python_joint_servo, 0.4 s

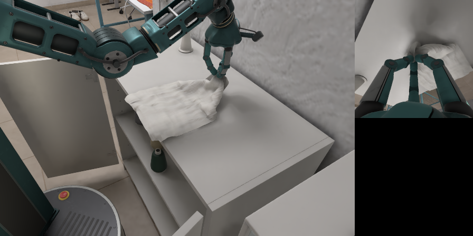R joints -40 51 68 13 -81 163, 523 407 885, 0 0 -100, -50 -86 0, 3, tips 0 -9 154, 10 6 155, -8 5 154. Torso joints 575. Camera 570 -262 1287, -19 72 -67, 97 26 1
arm.servo_j([-0.703, 0.889, 1.181, 0.220, -1.406, 2.840])
arm.gripper.move(0.003)
arm.move_thumb(0.000, -0.009, 0.154)
arm.move_index(0.010, 0.006, 0.155)
arm.move_middle(-0.008, 0.005, 0.154)
torso.move(0.575)

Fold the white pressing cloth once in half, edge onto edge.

arm.servo_j([-0.676, 0.731, 1.636, 0.296, -1.720, 2.816])
arm.gripper.move(0.000)
arm.move_thumb(0.000, -0.001, 0.150)
arm.move_index(0.000, -0.001, 0.149)
arm.move_middle(0.001, 0.000, 0.149)
